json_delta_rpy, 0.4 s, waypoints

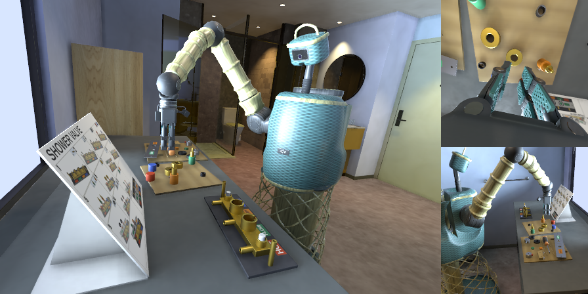R 676 -279 135, -1 1 -100, 56 83 0, 25. Base. Camera 1194 411 364, -75 -61 -25, -65 76 9

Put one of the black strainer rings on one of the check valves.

{"arm": {"position": {"x": -18.1, "y": -92.7, "z": -31.6}, "rotation": {"roll": -0.3, "pitch": 0.1, "yaw": -1.4}, "grip": 0.30}}
